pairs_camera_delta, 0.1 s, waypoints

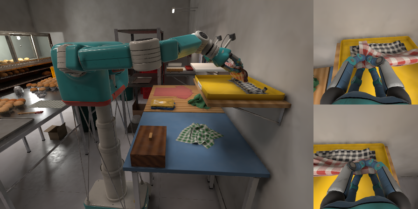R 360 -158 701, 86 50 10, -43 82 -39, 2, tips 0 -7 124, 7 0 124, 0 9 125, -9 0 124. L 377 -226 878, 83 56 -3, 19 -34 -92, 2, tips 0 8 124, 10 0 125, 0 -7 128, -9 0 125. Base. Camera 567, -2 -93 -38

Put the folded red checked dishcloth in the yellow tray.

R: position x=+25 y=+23 z=+9 rotation rx=-0.1 ry=+0.3 rz=-0.4 grip=-2 thumb thumb_x=+0 thumb_y=+32 thumb_z=-28 index index_x=-41 index_y=+0 index_z=-44 middle middle_x=+0 middle_y=-44 middle_z=-47 ring ring_x=+40 ring_y=+0 ring_z=-41 | L: position x=+20 y=+25 z=+5 rotation rx=+0.5 ry=+0.0 rz=+0.3 grip=-2 thumb thumb_x=+0 thumb_y=-33 thumb_z=-28 index index_x=-43 index_y=+0 index_z=-45 middle middle_x=+0 middle_y=+51 middle_z=-50 ring ring_x=+42 ring_y=+0 ring_z=-45 | base forward=+0 left=+0 turn_left=+0.0
